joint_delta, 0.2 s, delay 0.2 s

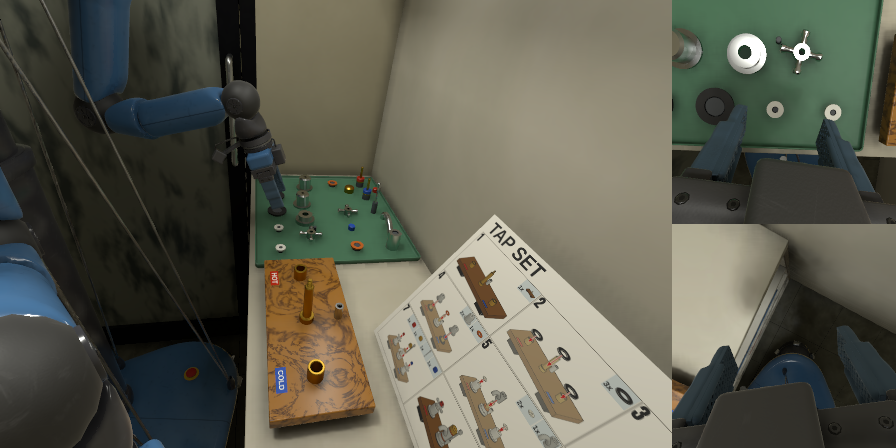R joints 43 -5 121 0 -102 0, 345 -463 132, 18 -16 -97, -68 -73 0, 94. L joints -9 -23 132 -4 -89 12, 356 187 115, 34 2 -94, 5 -100 0, 66. Torso joints 792. Base. Camera 433 -507 511, 8 83 -56, 99 -2 11

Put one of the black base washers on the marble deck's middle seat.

R500500499500500500500 L677420435529732408500 B500500500
